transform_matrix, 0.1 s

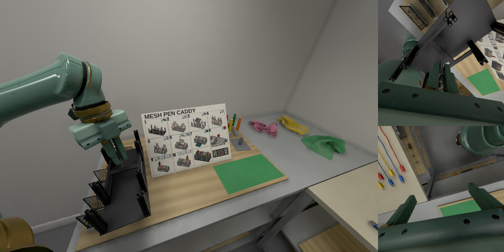R 431 -327 278, -1 -1 -100, -57 82 0, 110. L 295 306 280, -5 -20 -98, 98 -22 0, 10. Base. Camera 150 36 547, 76 33 -56, 39 -92 0
right matrix: -0.819 -0.574 -0.011 0.431 -0.574 0.819 -0.005 -0.327 0.012 0.002 -1.000 0.278; gripper: 0.110
left matrix: 0.213 0.976 -0.046 0.295 0.956 -0.218 -0.198 0.306 -0.203 -0.002 -0.979 0.280; gripper: 0.010
base: 0.000 0.000 0.000

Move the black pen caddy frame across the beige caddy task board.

right matrix: -0.819 -0.574 -0.011 0.431 -0.574 0.819 -0.005 -0.327 0.012 0.003 -1.000 0.278
left matrix: 0.367 0.927 -0.079 0.303 0.908 -0.376 -0.187 0.291 -0.203 -0.003 -0.979 0.292; gripper: 0.000
